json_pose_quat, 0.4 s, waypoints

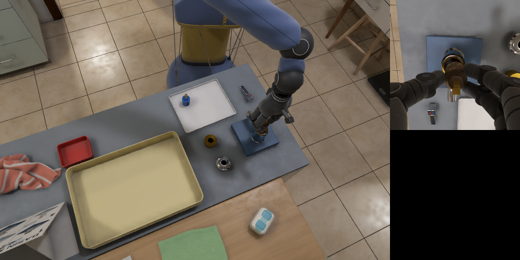R 791 148 966, 1 1 -100, 36 -93 -1, 24, tips 0 -25 176, 15 21 178, -15 21 178. Camera 1245 -153 1872, -42 4 -90, 2 100 4
{"arm": {"position": [0.791, 0.148, 0.966], "rotation": [0.004, -0.983, -0.184, -0.006], "gripper": 0.024, "thumb": [0.000, -0.025, 0.176], "index": [0.015, 0.021, 0.178], "middle": [-0.015, 0.021, 0.178]}}

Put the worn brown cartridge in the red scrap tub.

{"arm": {"position": [0.795, 0.067, 0.976], "rotation": [0.021, -0.983, -0.158, -0.095], "gripper": 0.009, "thumb": [0.000, -0.009, 0.170], "index": [0.015, 0.008, 0.173], "middle": [-0.015, 0.007, 0.173]}}
